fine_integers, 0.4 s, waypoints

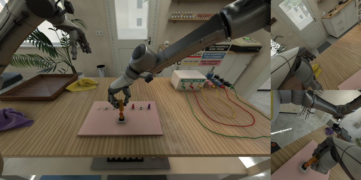R 448 91 142, -1 -1 -100, -27 96 -1, 18, tips 16 32 134, 25 67 135, 7 66 135, -11 62 131. L 607 296 330, 0 0 -100, -100 0 0, 104, tips 9 10 133, 25 -112 135, 7 -113 135, -11 -113 131. Camera 143 7 450, 81 4 -59, 5 -100 0
44768,9077,14197,4225,-31047,216,1818,1553,3221,13427,2495,6736,13500,671,6582,13538,-1148,6156,13116,60681,29562,33023,22205,-22201,-4,10370,877,991,13309,2491,-11246,13485,651,-11257,13531,-1136,-11318,13131

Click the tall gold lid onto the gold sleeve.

44701,9495,14033,4101,-31150,-15,322,1502,3921,13227,2422,6431,13417,664,6303,13433,-1149,6151,13118,60734,29412,33029,22214,-22212,-6,10370,877,991,13309,2491,-11246,13485,652,-11257,13531,-1136,-11318,13131
